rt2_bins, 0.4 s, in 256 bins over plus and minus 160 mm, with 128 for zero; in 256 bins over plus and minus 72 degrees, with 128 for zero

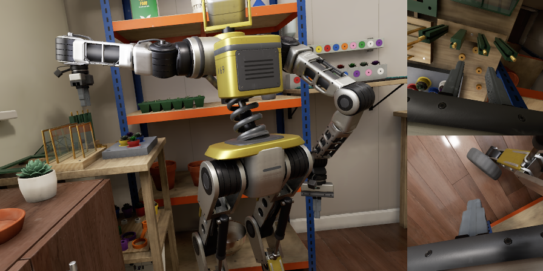R -24 -270 528, -9 11 -99, 64 77 3, 0. L 475 475 1027, 0 -1 -100, 94 -34 1, 36. Base. Camera -790 424 1033, 93 -34 -17, -36 -93 -10

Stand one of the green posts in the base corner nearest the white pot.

0 128 128 128 128 128 128 254 141 139 117 128 128 128 173 128 128 128
